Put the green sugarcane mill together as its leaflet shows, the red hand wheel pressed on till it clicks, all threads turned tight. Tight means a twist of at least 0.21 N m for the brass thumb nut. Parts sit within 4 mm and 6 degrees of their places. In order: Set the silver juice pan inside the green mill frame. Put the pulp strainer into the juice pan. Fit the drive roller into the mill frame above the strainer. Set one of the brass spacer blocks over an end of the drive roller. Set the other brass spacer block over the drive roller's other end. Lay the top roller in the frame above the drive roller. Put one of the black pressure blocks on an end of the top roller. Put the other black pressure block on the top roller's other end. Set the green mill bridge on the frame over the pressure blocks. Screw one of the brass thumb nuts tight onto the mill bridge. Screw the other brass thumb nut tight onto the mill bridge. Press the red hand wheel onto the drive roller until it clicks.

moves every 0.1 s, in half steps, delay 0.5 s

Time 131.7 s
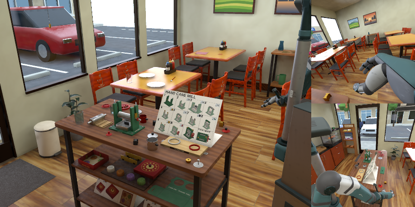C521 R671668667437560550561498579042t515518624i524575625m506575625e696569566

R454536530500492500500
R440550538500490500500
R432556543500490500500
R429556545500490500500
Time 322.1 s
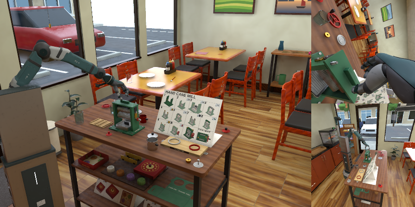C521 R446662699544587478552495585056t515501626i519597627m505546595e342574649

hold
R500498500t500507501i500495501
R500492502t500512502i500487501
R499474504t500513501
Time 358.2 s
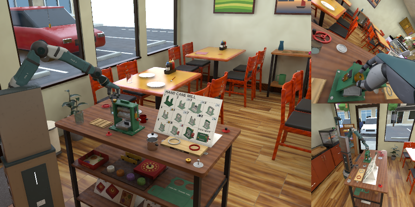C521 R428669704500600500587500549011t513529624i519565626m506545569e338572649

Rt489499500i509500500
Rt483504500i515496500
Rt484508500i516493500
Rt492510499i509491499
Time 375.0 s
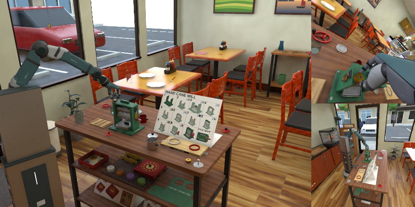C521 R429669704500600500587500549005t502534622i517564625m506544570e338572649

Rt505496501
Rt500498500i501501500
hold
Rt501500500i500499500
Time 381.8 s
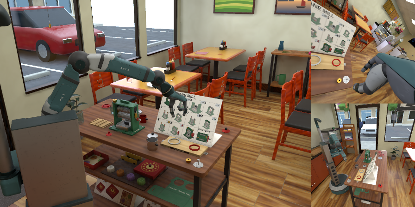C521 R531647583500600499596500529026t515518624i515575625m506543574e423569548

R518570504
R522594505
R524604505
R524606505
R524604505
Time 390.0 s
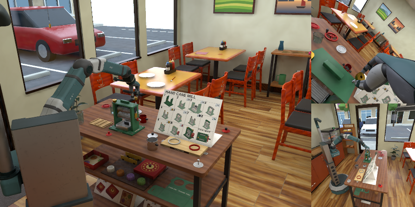C521 R465664693500600501550499587012t515528624i515566625m507545563e412587592

R500502498
R500504498498500500500
R500508500
R500510500
R500510500
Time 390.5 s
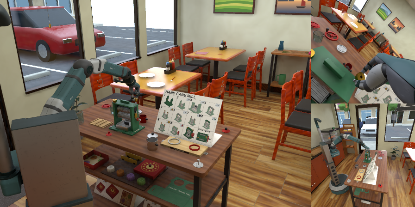C521 R465664693500600501550499587012t515528624i515566625m507545563e412587592

R500508500
R500508500
R498508500
R498506498
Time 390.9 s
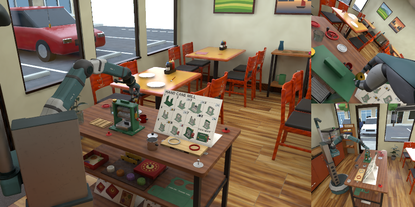C521 R465666693500600501549499587012t515528624i515566625m507545563e413587592

R498506498
R500506500
R500506500
hold
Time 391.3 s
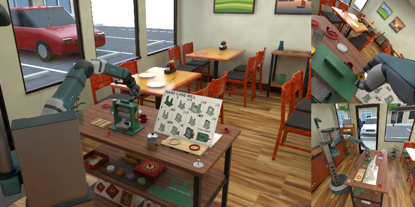C521 R466668693500600501549499587012t515528624i515566625m507545563e413588593

R498500498
hold
hold
Rt501508498i502491498
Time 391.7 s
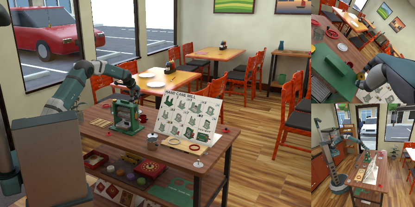C521 R466669693500600501549499587012t515528624i515566625m507545563e413588593

Rt500499500i500499500
Rt500498500i500502500
Rt500496500i500504500
Rt500489500i500510500m500499503
Rt500478500i500523499m500499506
Ri500519499
Rt500487500i500511500m500500506
Ri500501500m500500506
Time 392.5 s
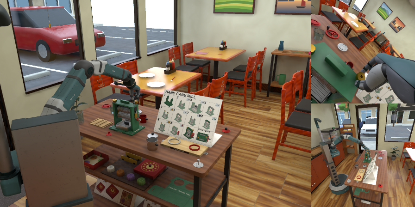C521 R465669693500600501549499587015t515527624i515569625m507545563e413588593

hold
hold
hold
hold
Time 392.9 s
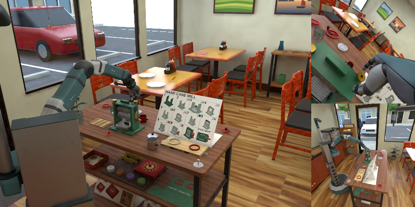C521 R465669693500600501549499587044t515507624i515590625m507544568e413588593

hold
R502500502502500498500
R503498504504500499500
R506498503504502499500
R506498503504502499500
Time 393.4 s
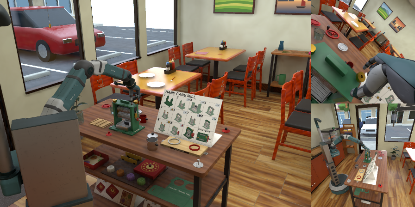C521 R465669693500600501549499587047t515504624i515589625m507543574e413588593

R505498505504500497500
R505498505504500497500
R506498503506500497500
R506498503506500497500
R505498505504500497500
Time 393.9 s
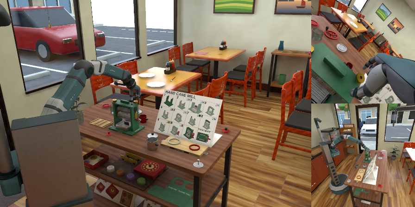C521 R466669694501600503550497587047t515504624i515589625m507543574e413588593

R505498505504500499500
R505498505504500497500
R506498503506500497500
R506498503
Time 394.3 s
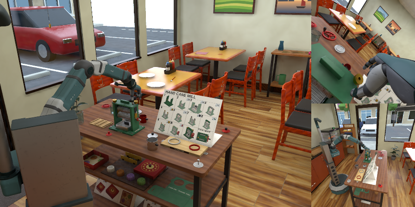C521 R468668695504600507550492586047t515504624i515589625m507543574e413588592

R505498505504502499500
R503498508504500499500
R496500512502498498500
R487500520502496498500
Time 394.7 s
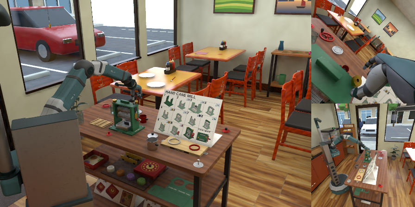C521 R469668696506599510550488586047t515504624i515589625m507543574e413588592

R482500532500496500500
R489500537500496500500t503504501
R505500537t502506501
R522500531t501508501
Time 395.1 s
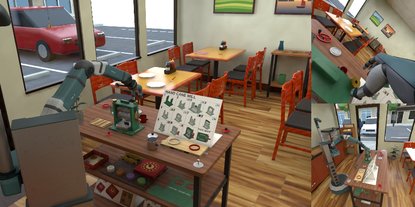C521 R470667697507599513550485585048t514504624i515589625m507543574e413588593

R536500517502504500500t498510501
R539500495502506500500t495510500
R533502476500504500500t491506500
R517502466500502498500t489500499
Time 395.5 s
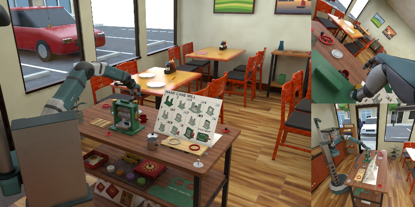C521 R467667703507599513547485587053t517498624i515589625m507543574e413593596

R495502463t491494499
R476502469t494491499
R464502483498496502500t498489500
R461502503498496502500t502488500
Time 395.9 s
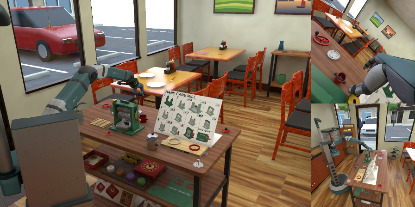C521 R474667705507599514550484585039t522512625i515589625m507543574e416596597

R467502524500494500500t507491501
R479502536t510496501
R501502538t513502501
R522502533t509507501
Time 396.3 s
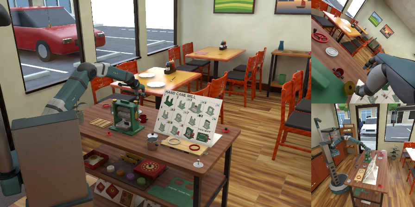C521 R473667699508599514550484585040t508512623i515589625m507543574e414590593

R538502515500504500500t504509501
R541500495500506500500t499509501
R533500476500506500500t493508501
R521500464500504498500
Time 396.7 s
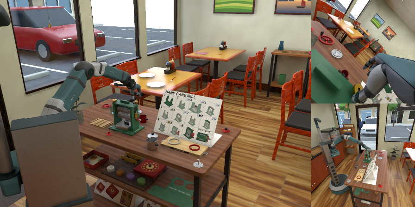C521 R467667703507599514547485587056t512495623i515589625m507543574e413593596

R499502460t489496500
R476504467t488489499
R458504484498496500500t492486499
R455504504498494500500t497484499
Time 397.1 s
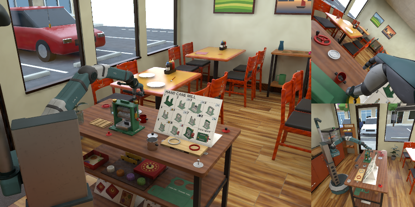C521 R473668705507599514550485585044t528507624i515589625m507543574e416596597

R463502523500494500500t504488499
R479502536500496500500t509494500
R501502538t511500501
R522502533t509505501
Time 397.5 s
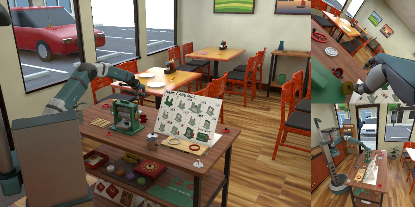C521 R473667698508599514551484585037t510514624i515589625m507543574e415590593

R538502517500504500500t504508501
R541500495502506500500t499509501
R535500477502506500500t494508501
R521500462500504498500t486505500
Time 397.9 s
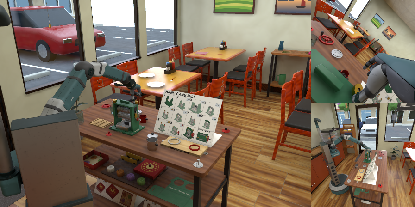C521 R467668703507599513547485587057t511494623i515589625m507543574e413593596

R500502458t485497500
R476504467498498500500t485489500
R457504486498496500500t492486499
R457504506500494500500t497486499
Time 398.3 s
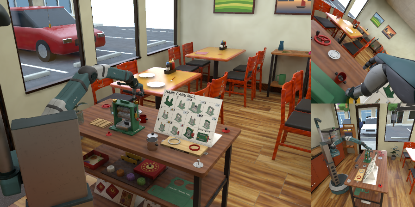C521 R473668706507599514550484585046t530505624i515589625m507543574e416596597

R463502523500494500500t504490499
R479502536500494500500t508495501
R501502540t510501501
R522502533500502500500t509506501
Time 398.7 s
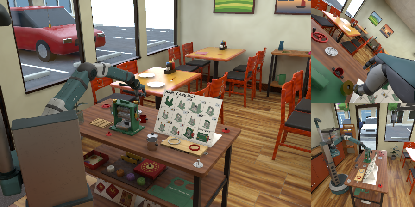C521 R473668698508599514551484585040t510512624i515589625m507543574e415590593

R540502516500504500500t504509501
R541500495500506500500t500509501
R533500476t495508501
R521500464500504498500t492505500
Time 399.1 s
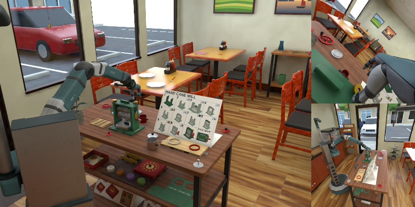C521 R467668703507599514547485587057t511494623i515589625m507543574e413593596

R500502458t491497500
R476504467t489490500
R458504484498496500500t491484500
R453504504498494500500t497481500
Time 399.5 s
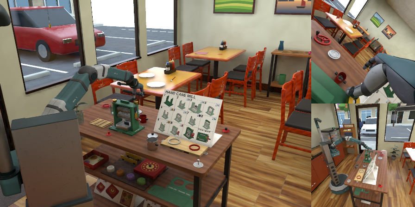C521 R473668706507599513550485585045t529506624i515589625m507543574e416596597

R457504522500492500500t504481500
R473506535t511487500
R499504540t515497501
R524502533t510503501
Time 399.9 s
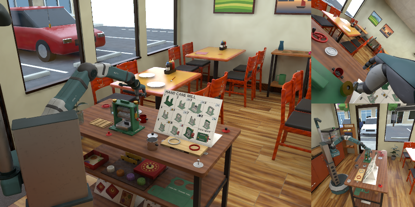C521 R474668699508599514551484584032t513519623i515589625m507543574e415590593

R540500516500504500500t505507501
R539500493500506500500t500508500
R533500476500506500500t496508500
R523500465500504498500t491508501
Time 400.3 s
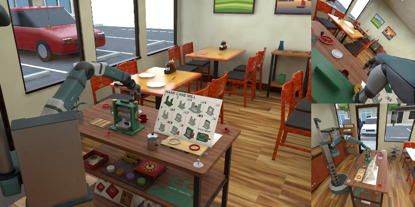C521 R467668703507599514547484587057t512495623i515589625m507543574e413593596

R507500461t487505501
R497500465t481501502
R495502477498498500500t476495502
Rt471489503
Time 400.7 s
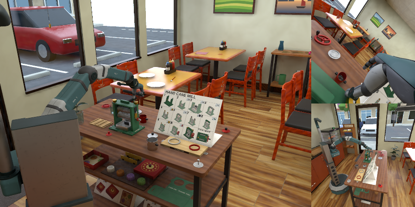C521 R472668705507599513550485585051t531500623i515589625m507543574e416596597

Rt467485503
Rt464483502
Rt462481502
R497498492t466496503i500488500
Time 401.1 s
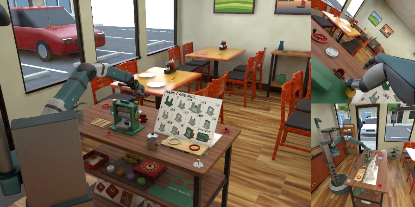C521 R474668700508599514552484584034t544517621i515589625m507543574e415591594

R497490492t469503504i500487500
R497482492t470503503i500488500
R497476494t471498503i501498500
R495476493t472505502i501492499m500500498
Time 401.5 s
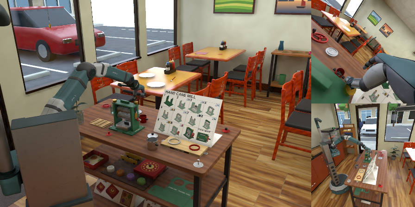C521 R474668700507599515553484583034t544517620i515589625m507543574e416591594

R487484488494494501500t476512500i502485497m500500497
R472500498492494503500t495517497i502482497m500500497
R466504499489496505500t497496501i499504501m500500502
R471504490487496506500m500500502
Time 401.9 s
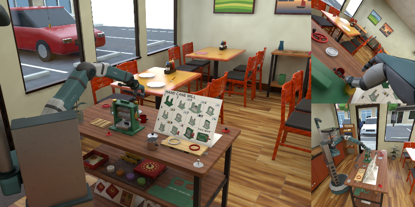C521 R474668699507599514553484583025t545520621i515576625m507543574e415590593

R476502485487498506500
R480502487489498507500m499500501
R483502490491498505500
R491504491494500503500
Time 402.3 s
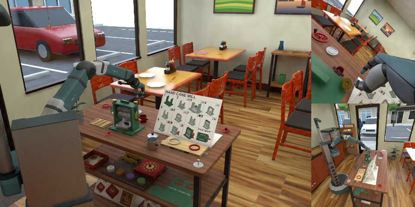C521 R472665696506599510551488585005t518532622i517561623m507543571e414589592

R499510494m500500501
R500516498
R500516500
R500512500
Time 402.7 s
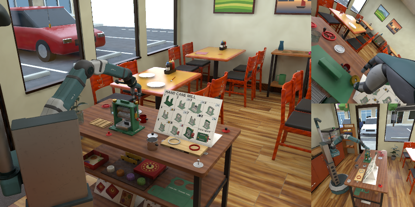C521 R467666694501600502550497587023t515520624i515573625m506543573e413588592

hold
hold
hold
Rt500505500i500495500
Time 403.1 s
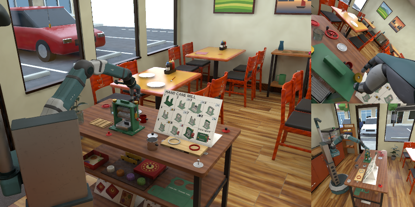C521 R466668693500600500550500587024t515520624i515574625m506543574e413588593

hold
Rt500505500i500495500
Rt500504500i500495500
Rt500504500i500495500
Rt500504500i500499500
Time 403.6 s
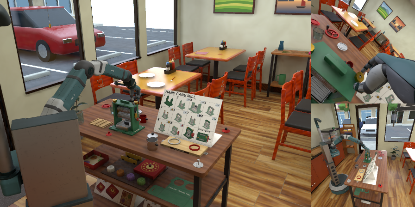C521 R466669693500600500550500587024t515520624i515574625m506543574e413589593

Rt499500500i500498500
Rt500505498i501493498m500500499
Rt501511497i502486496m500500497
Rt501515496i502483495
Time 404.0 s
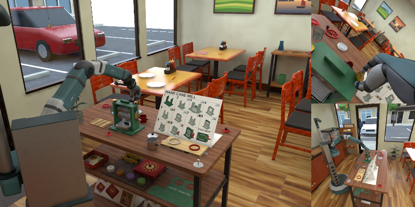C521 R466669693500600500550500587015t516526624i515568626m506543574e413589593

Rm500500497
Rm500500497
Rm500500497
Rm500500497
Rm500500497
hold
Rm500500497
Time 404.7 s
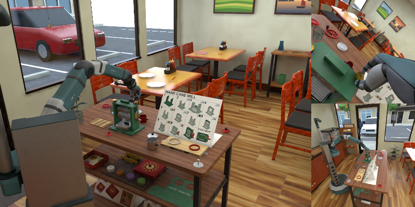C521 R466669693500600500550500587012t516528624i515566625m506543571e413589593

hold
hold
Rm500501498
hold
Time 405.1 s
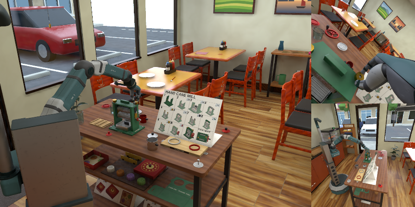C521 R466669693500600500550500587012t516528624i515566625m506543566e413589593

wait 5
Rt501510497i502490497m500500501
Rt500497500i500503500m500500502
Rt499495500i501505500m500500503
Rt493496500i506503500m500500503
Rt487501500i513499500
Rt484506500i515494500m500500502
Rt488508500i511492500
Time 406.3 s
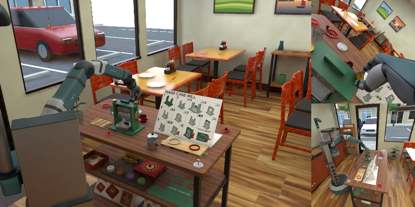C521 R466669693500600500550500587013t516527624i515567625m506544564e413589593

Rt497510500i503490499m500500502
Rt507514499i495486497
Rt512517498i491484495
Rt514510499i493487496
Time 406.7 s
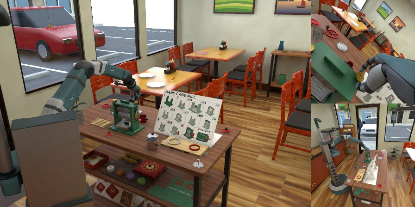C521 R466669693500600500550500587016t504526624i527568625m506544567e413589593

Ri493487495m500500501
Rt513510498
Rt513511497i492487495
Rt514512495i492487494
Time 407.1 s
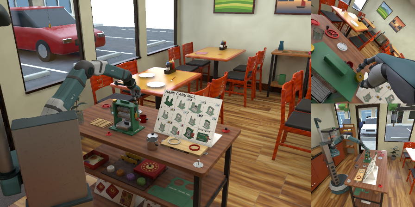C521 R466669693500600500550500587003t501534624i530561625m506544569e413589593

Rt515513495
Ri494486494
Rt514515495
Rt514516495
Rt508497500i496502500
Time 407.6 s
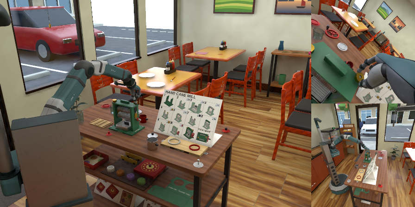C521 R466669693500600500550500587006t504532624i526563626m506544570e413589593

Rt508494500i497505500
Rt506494500i498505500
Rt498497500i503503500
Rt490500500i510499500
